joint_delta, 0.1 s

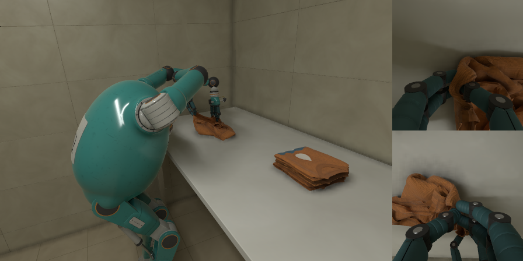R joints 142 -4 -85 62 94 -86 6, 413 258 110, 34 -6 -94, 1 100 -6, 0, tips 0 -3 146, 12 6 147, -12 5 147. L joints 117 74 -96 88 -70 72 -56, 571 270 40, 0 -13 -99, -1 -99 13, 0, tips 0 6 146, 12 -6 147, -12 -5 147. Torso joints 375. Base. Camera -102 -993 490, 36 87 -34, 91 -40 -5

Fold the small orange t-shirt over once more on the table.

R499500499497499501497500t500526483i500479489m500479489 L500500500500500499500500t500472483i500522489m500521489 B500500500
